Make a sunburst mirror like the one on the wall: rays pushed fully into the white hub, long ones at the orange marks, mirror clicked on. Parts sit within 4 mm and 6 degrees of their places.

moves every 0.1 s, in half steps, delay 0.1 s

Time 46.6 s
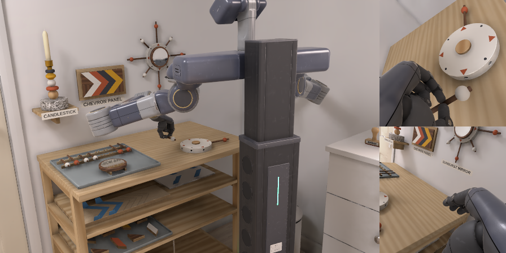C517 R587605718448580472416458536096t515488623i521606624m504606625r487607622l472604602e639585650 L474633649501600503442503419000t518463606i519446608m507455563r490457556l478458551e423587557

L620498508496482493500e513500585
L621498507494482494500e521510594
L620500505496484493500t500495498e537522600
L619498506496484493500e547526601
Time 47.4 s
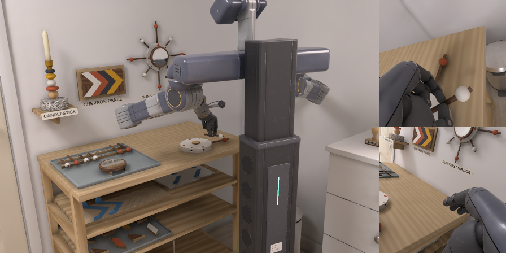C517 R588605718448580472416458536096t515488623i521606624m504606625r487607622l472604602e639585650 L528635653510599496464500407000t518463606i519446608m507455563r490457556l478458551e438593597

L549560502501492497500e541538519
L516566499e517530496
L496546501
L488520500
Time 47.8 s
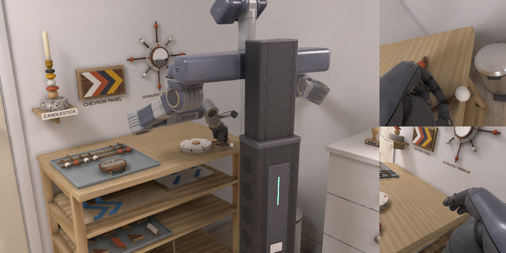C517 R588605718448580472417458536096t515488623i521606624m504606625r487607622l472604602e639585650 L537648653512599496468500405000t518463606i519446608m507455563r490457556l478458551e448601603

L491506501
hold
L499498498499500498500
hold
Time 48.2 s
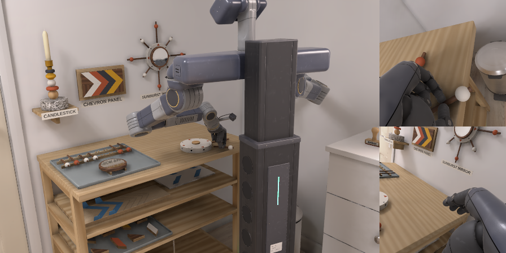C517 R588605718448580472417458536096t515488623i521606624m504606625r487607622l472604602e639585650 L536649654512599496468500405000t518463606i519446608m507455563r490457556l478458551e447602601

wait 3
L499500496
L498500497
hold
hold
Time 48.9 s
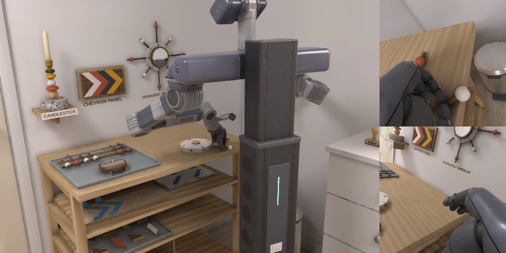C517 R588605718448580472417458536096t515488623i521606624m504606625r487607622l472604602e639585650 L535649654513599496468500405000t518463606i519446608m507455563r490457556l478458551e447602601

hold
L496498498500498500500
L490500499
L484500501500498500500
L478500503
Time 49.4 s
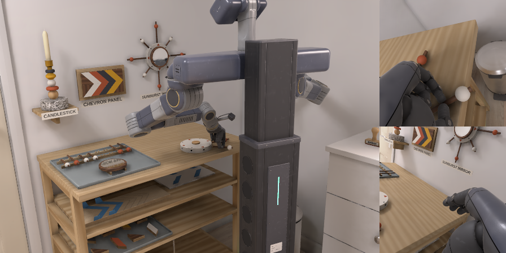C517 R588605718448580472417458536096t515488623i521606624m504606625r487607622l472604602e639585650 L534649654513599496469500405000t518463606i519446608m507455563r490457556l478458551e447602600

L476498504
L477500505501500502500
L477500505502500503500
L479500504502500503500
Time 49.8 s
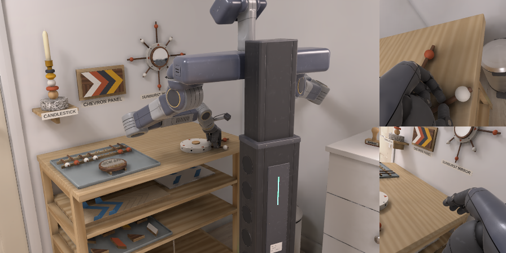C517 R587605718448580472417458536096t515488623i521606624m504606625r487607622l472604602e639585650 L529650656512599496469500405000t518463606i519446608m507455563r490457556l478458551e444602598

L483500504501500504500
L488500500
Li501507495
hold
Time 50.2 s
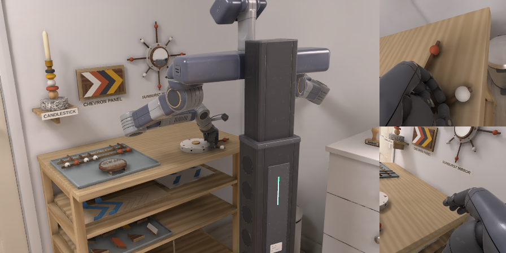C517 R588605718448580472417458536096t515488623i521606624m504606625r487607622l472604602e639585650 L526650657509600497469500405000t518463606i519446608m507455563r490457556l478458551e442601597

L499498498
hold
hold
hold
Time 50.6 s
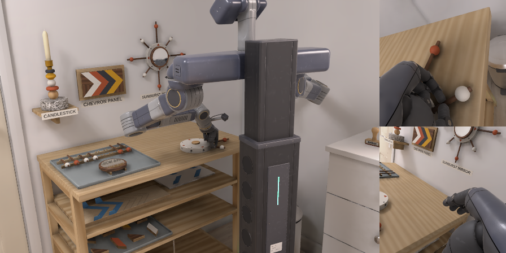C517 R588605718448580472417458536096t515488623i521606624m504606625r487607622l472604602e639585650 L526650657509600497469500405000t518463606i519446608m507455563r490457556l478458551e442600597

hold
Lt500498499i501503498
Lt500501500i500499500
Lt500502500i500498500
Lt500503500i499497500
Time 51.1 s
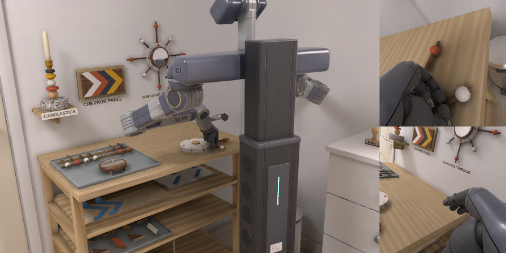C517 R588605718448580472417458536096t515488623i521606624m504606625r487607622l472604602e639585650 L526650657509600497469500405000t518464606i519445608m507455563r490457556l478458551e442600597

Lt500503500
Lt500501500i499496500m500501503r500501502l500501501
Lt500499500m500501507r500500504l500500503
Li500498500m500502507r500502505l500501503
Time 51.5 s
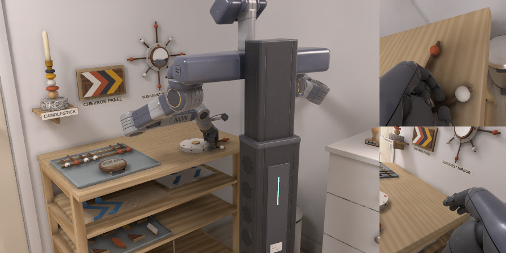C517 R588605718448580472417458536096t515488623i521606624m504606625r487607622l472604602e639585650 L526650657509600497469500405003t518467606i518441608m507456565r490458557l478459552e442600597

Lm500500506r500501503l501502506
L499496498m500500502r500503504
L499480498m499500502r500502504l500500503e497486507
L501456497m499500502l500500502e494474513
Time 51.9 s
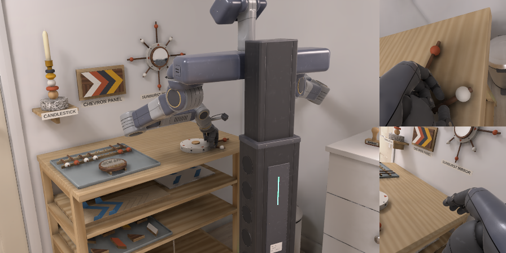C517 R588605718448580472417458536096t515488623i521606624m504606625r487607622l472604602e639585650 L526649657509600497469500405002t518466606i518440608m507457571r490460563l478461558e442600597

L490434495r500500502e488464510
L474422493501502502500m500500502r500499501e477456501
L445436488502508503500r500499501e457456471
L413466480501512504500e444466436
